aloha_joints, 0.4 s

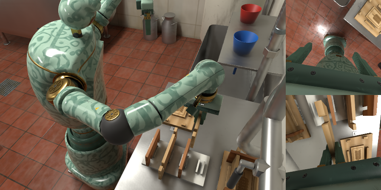R joints 126 45 -102 82 -116 120 -73, 571 -299 149, 0 -1 -100, -93 37 -1, 10. L joints 146 30 -89 101 -96 131 -151, 397 111 299, 0 0 -100, 0 -100 0, 110. Torso joints 229. Base. Camera 419 -761 758, -6 69 -72, 100 2 -6
[2.543, 0.524, -1.553, 1.755, -1.677, 2.283, -2.642, 1.00, 2.199, 0.789, -1.776, 1.437, -2.030, 2.093, -1.266, 0.09, 0.229, 0.000, 0.000, 0.000]

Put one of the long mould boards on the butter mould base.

[2.543, 0.524, -1.553, 1.755, -1.677, 2.282, -2.642, 1.00, 2.131, 0.598, -1.690, 1.463, -2.004, 2.059, -1.018, 0.00, 0.229, 0.000, 0.000, 0.000]
